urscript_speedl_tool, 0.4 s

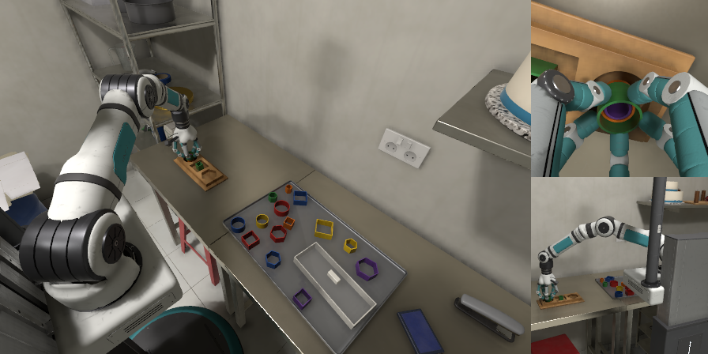R -332 747 929, 0 100 0, -13 0 99, 35, tips 0 -25 146, 24 -8 146, 15 21 146, -15 21 146, -24 -8 147. Base. Camera 1595, 2 69 72, 100 -3 0

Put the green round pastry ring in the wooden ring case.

speedl(in_tool([0.001, -0.001, 0.021, 0.00, 0.00, 0.00]), a=5)
rq_move(222)
set_thumb([0.000, 0.000, 0.000])
set_index([0.000, 0.000, 0.000])
set_middle([0.000, 0.000, 0.000])
set_ring([0.000, 0.000, 0.000])
set_little([0.000, 0.000, 0.000])
set_base([0.000, 0.000, 0.000])
